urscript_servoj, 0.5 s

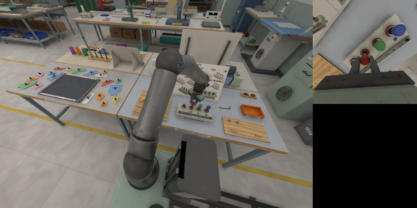R joints 96 43 -26 92 23 50 -4, -189 -517 102, 0 0 -100, -80 60 0, 27. Torso joints 508. Base. Camera -48 75 735, 16 -62 -77, -97 -25 0
servoj([1.6692, 0.7559, -0.4585, 1.6132, 0.4066, 0.8649, -0.0663])
rq_move(192)
set_torso([0.508])
set_base([0.000, 0.000, 0.0000])

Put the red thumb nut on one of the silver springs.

servoj([1.6733, 0.7692, -0.4524, 1.6170, 0.4135, 0.8485, -0.0710])
rq_move(206)
